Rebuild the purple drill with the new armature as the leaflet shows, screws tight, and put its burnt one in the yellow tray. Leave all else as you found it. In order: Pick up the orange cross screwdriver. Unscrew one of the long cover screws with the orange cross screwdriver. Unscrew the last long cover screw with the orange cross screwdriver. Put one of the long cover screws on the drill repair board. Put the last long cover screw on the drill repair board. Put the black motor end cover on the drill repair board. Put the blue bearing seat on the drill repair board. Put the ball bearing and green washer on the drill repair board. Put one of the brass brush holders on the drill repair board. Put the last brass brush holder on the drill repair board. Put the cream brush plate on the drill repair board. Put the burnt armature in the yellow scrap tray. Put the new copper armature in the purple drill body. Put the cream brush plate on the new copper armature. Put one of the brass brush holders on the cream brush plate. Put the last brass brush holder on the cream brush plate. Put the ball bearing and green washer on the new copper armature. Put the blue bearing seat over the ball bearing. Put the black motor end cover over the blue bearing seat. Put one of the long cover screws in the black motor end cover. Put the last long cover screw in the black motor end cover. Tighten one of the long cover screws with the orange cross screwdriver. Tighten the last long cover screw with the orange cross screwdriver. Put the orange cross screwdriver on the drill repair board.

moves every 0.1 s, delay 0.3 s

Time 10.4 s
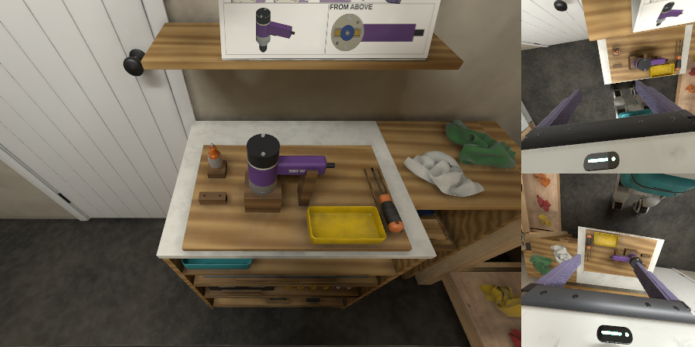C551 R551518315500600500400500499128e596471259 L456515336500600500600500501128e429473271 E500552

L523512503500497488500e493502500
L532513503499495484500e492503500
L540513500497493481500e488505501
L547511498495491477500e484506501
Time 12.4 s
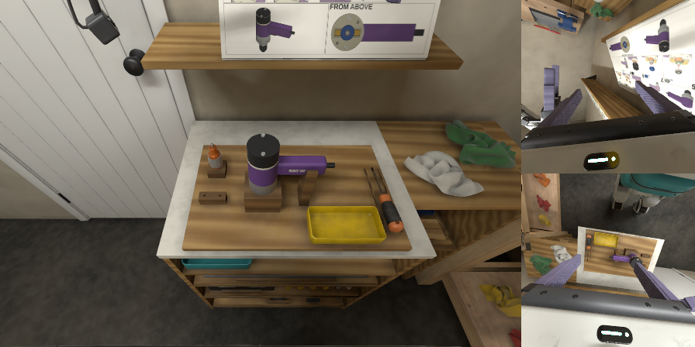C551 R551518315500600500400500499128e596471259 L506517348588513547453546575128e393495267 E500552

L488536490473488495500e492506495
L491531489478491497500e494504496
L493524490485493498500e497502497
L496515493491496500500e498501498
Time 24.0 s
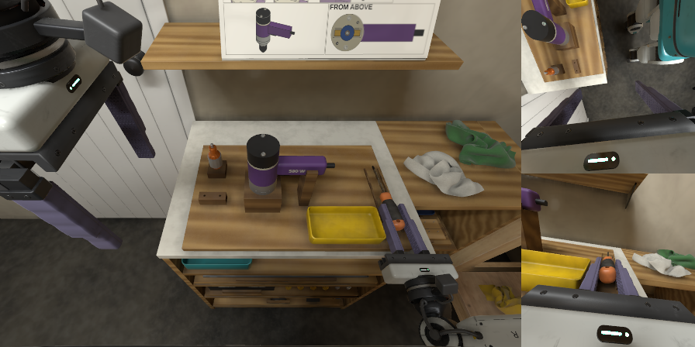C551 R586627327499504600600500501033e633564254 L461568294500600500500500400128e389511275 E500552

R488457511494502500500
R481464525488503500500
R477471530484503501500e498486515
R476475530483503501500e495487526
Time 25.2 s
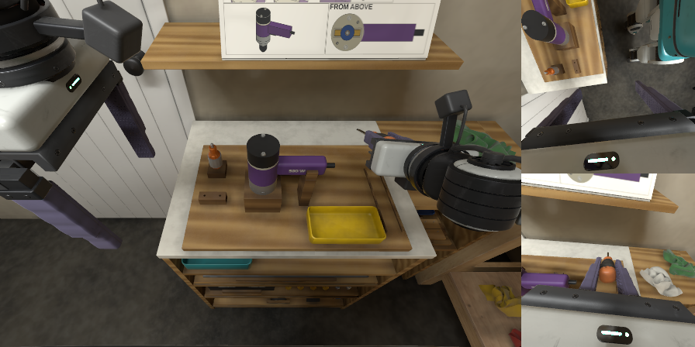C551 R563583343507558581600501490033e630537272 L461568294500600500500500400128e390511275 E500552

R467463483476506505500
R464464484477508505500e458466528
R461467486479509506500e457458519
R458469488480511506500e456453511
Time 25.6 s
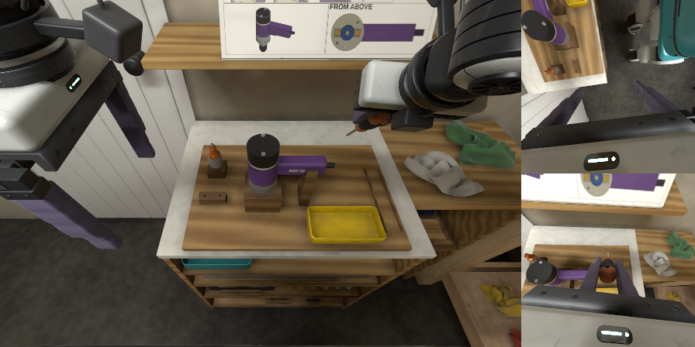C551 R550566336508583555599501485033e615523287 L461568294500600500500500400128e390511275 E500552

R455470490481513507500e453455506
R456473493484513507500e454464503
R459477495486513506500e457478504
R468482497489510505500e465490505
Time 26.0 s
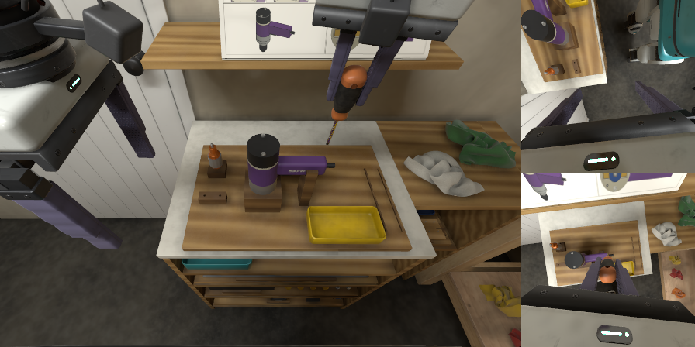C551 R532552330506597523595501469033e594503293 L461568294500600500500500400128e390511275 E500552

R479488498493507503500e477493502
R487495500497521502500e487489496
R493502502499542501500e493487493
R495506502500553501500e496490494
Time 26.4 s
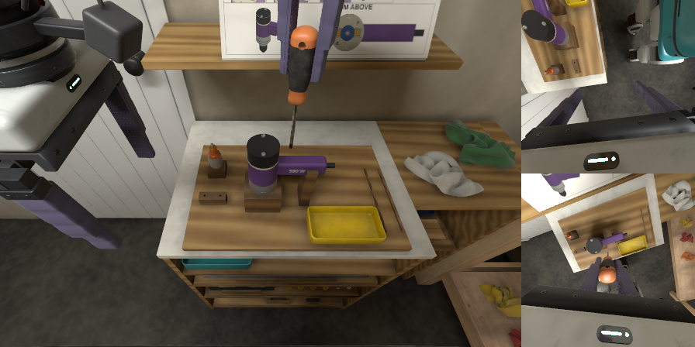C551 R516542328501600502588500453033e579496294 L461568294500600500500500400128e390511275 E500552

R495506502501556501500e496492496
R495506501501557500500e495492495
R495505499500556500500e494491495
R494504499500556501500e493490494
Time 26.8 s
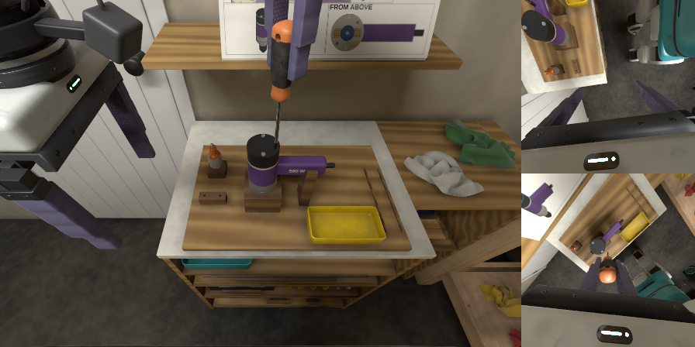C551 R512543328500600500542500409033e576491291 L461568294500600500500500400128e389511275 E500552

R493504499500556501500e494493496
R494504499500556500500e493495497
R494504499500556500500e492492495
R493503500500556501500e491490493
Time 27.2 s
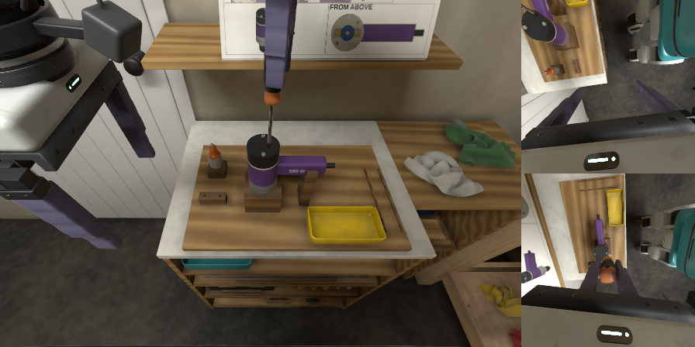C551 R510545328500600501457501410033e573488289 L461568294500600500500500400128e389511275 E500552

R494502500500557501500e490490492
R494502501500557500500e488490492
R494502502500556500500
R495502502500556501500e492497498
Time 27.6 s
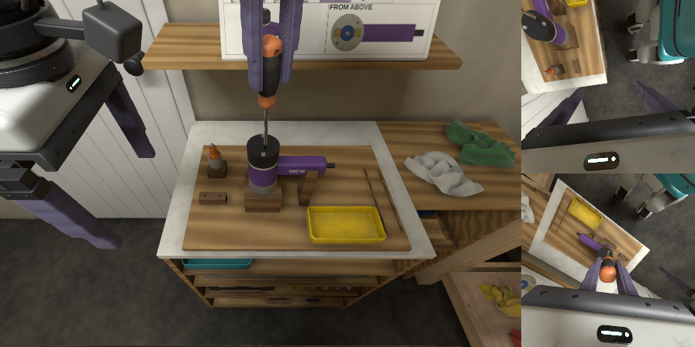C551 R507547328500600500403500474033e569484286 L461568294500600500500500400128e389511275 E500552

R496501503500556501500e496503502
R496500503500556500500e497504503
R497500503500555500500e496501502
R498500503501539500500
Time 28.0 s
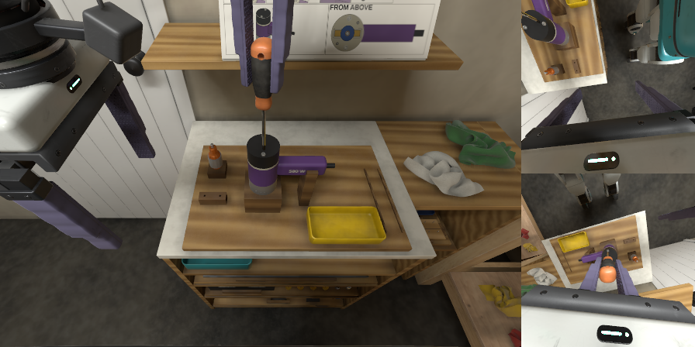C551 R505548329500600500419500558033e565482285 L461568294500600500500500400128e390511275 E500552

R500500501501516500500
R500500500
hold
hold
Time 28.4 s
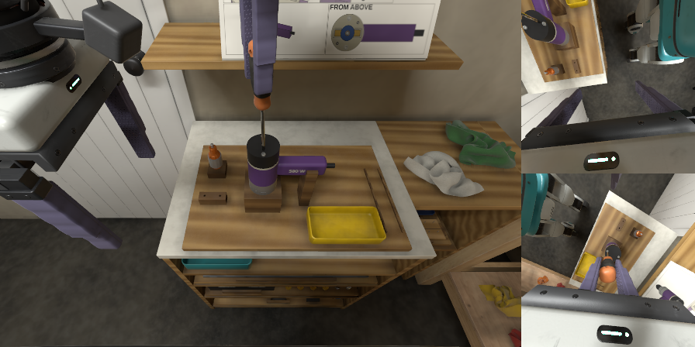C551 R503548330500600500472500596033e564482285 L461568294500600500500500400128e390511275 E500552

R500504499
R501507498499496500500
R502505497499476500500
R502504496500454500500
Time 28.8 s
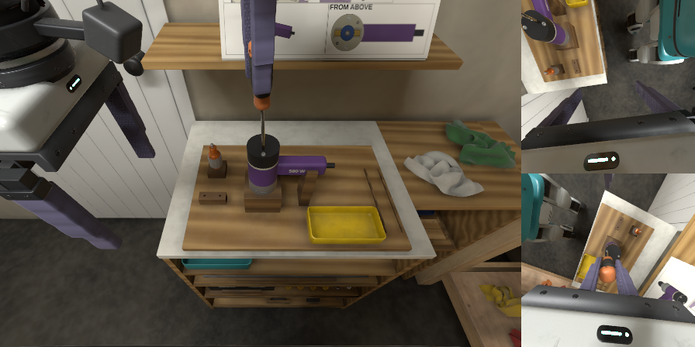C551 R503549330500600501473499596033e564483285 L461568294500600500500500400128e389511275 E500552

R504503497500444500500e511510508
R504502498500442500500e510509507
R505502499500442500500e510511508
R505502500500443500500e509512508
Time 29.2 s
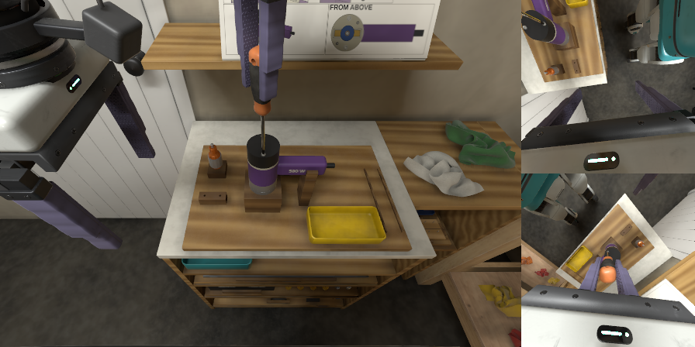C551 R504550328500600500424500565033e568486288 L461568294500600500500500400128e389511275 E500552

R505501501500443500500e508512508
R504501502500443500500e506512508
R504501503500442500500e505512508
R504501503500442500500e504512507
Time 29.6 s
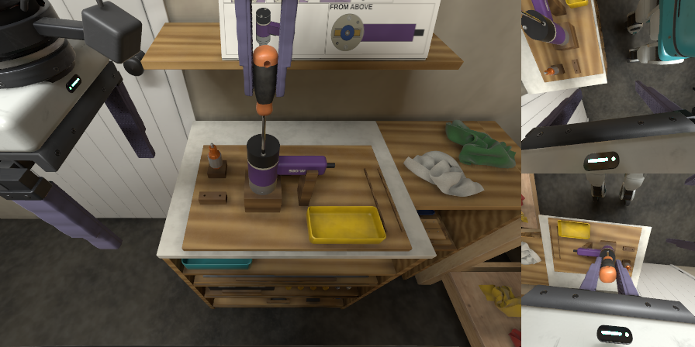C551 R506550328500600500402500482033e572491291 L461568294500600500500500400128e389511275 E500552

R503501504500443500500e503512506
R502501504500443500500e501511506
R501500505500443500500e500511506
R500500505500443500500e499511506
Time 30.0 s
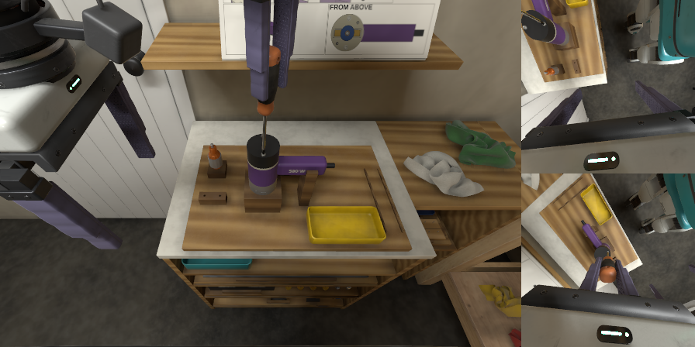C551 R508550329500600500452500412033e573496295 L461568294500600500500500400128e389511275 E500552

R499500505500443500500e497510505
R498500504501442500500e497508504
R497500503501442500500e496508504
R497500503501443500500
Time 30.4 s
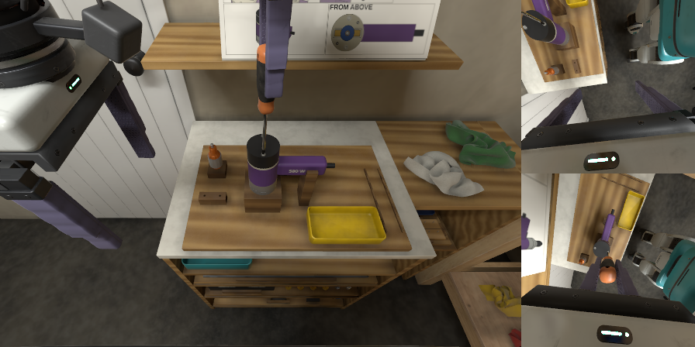C551 R508550331500600499538500407033e573501297 L461568294500600500500500400128e389511275 E500552

R496500502500443500500e494507504
R496500502500443500500e494500501
R495500500501442500500e495496499
R496500499501446500500e496499500
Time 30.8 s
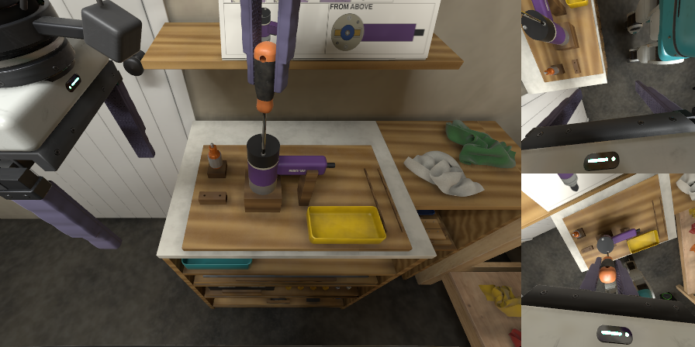C551 R506550332500600500596500471033e570504299 L461568294500600500500500400128e389511275 E500552

R497496500501467500500
R500492501500493500500
R502494500500523500500
R504498500500547500500e503493497
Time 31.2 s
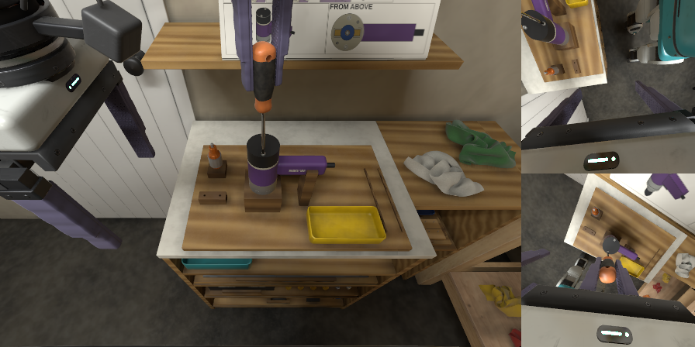C551 R505550332500600500591500542033e569504299 L461568294500600500500500400128e390511275 E500552

R505499500500556500500e504491496
R505499500500557500500e505492496
R504500498500557500500e505492496
R504500497500557500500e504491495
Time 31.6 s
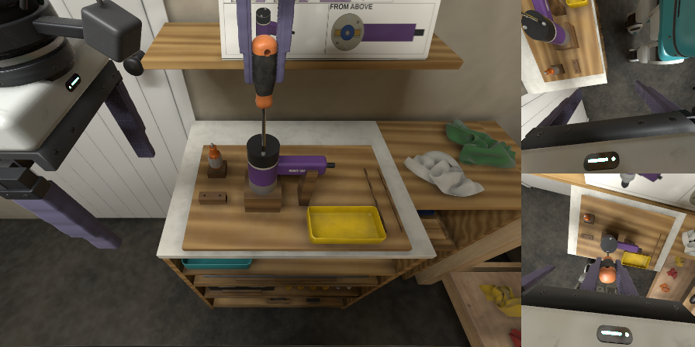C551 R506548333500600500599500485033e570501297 L461568294500600500500500400128e389511275 E500552

R503500496499557500500e504492495
R502499496499557500500e503490494
R501500496500557500500e502489494
R501500495500558500500e502489493
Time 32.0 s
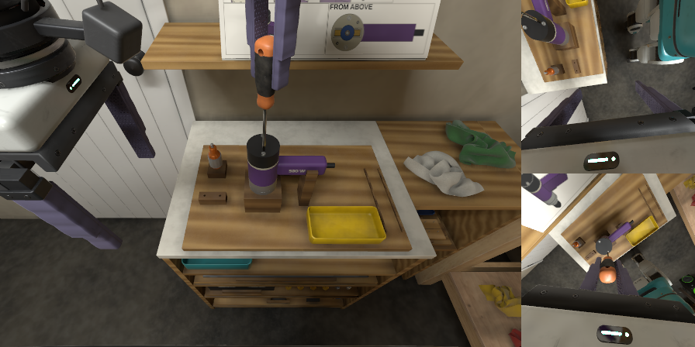C551 R508548331500600500551500414033e572497295 L461568294500600500500500400128e389511275 E500552

R500499495500558500500e500489493
R498499495500557500500e498489493
R497500496499557500500e496488492
R496500497499557500500e496490493
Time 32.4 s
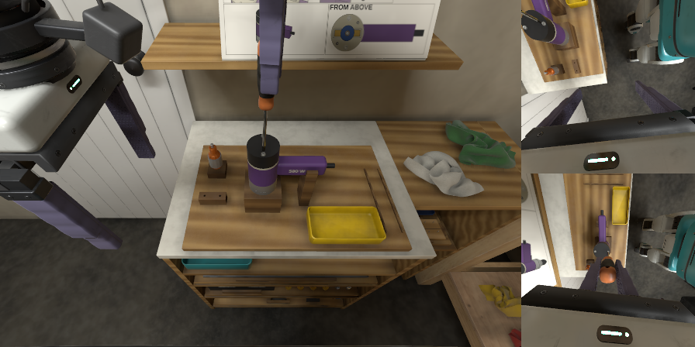C551 R508548330500600500465500406033e573492292 L461568294500600500500500400128e389511275 E500552

R496499498500557500500e496493495
R496499498500557500500e495492494
R495500499500558500500e492490492
R495500501500558500500e491489491
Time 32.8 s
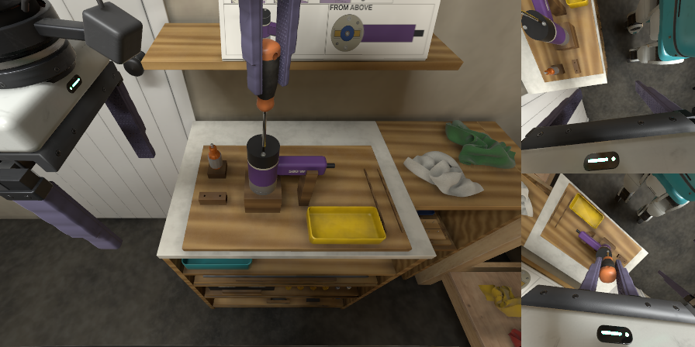C551 R507548328500600500406500467033e571488290 L461568294500600500500500400128e389511275 E500552

R496500502500557500500e490489491
R496499503501557500500e490490491
R497499503501557500500e494497497
R497500503500553501500
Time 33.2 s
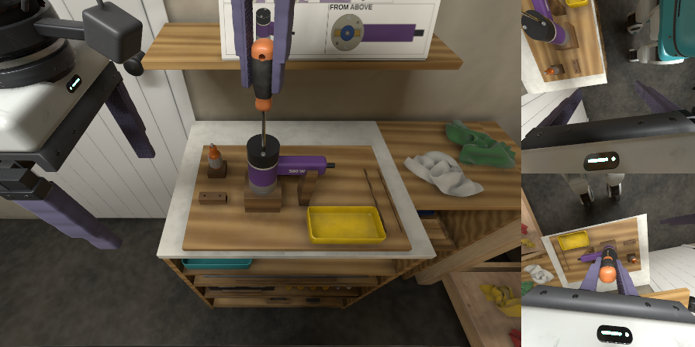C551 R505549328500600499415500553033e566483286 L461568294500600500500500400128e390511275 E500552

R499500503500533501500e498501501
hold
hold
R500500500500500500500
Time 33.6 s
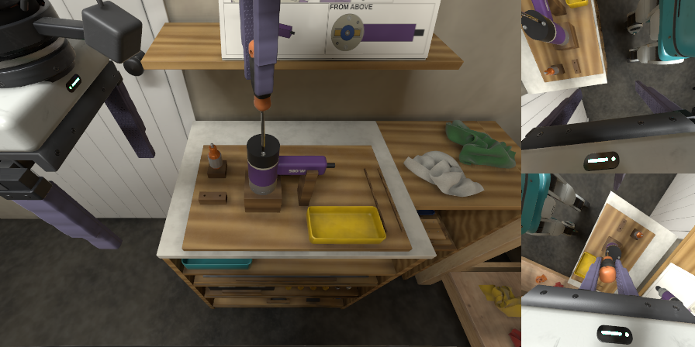C551 R504548329500600500472500596033e564482285 L461568294500600500500500400128e389511275 E500552

hold
hold
R500504499
R500508499500496499500
R501506498500476499500
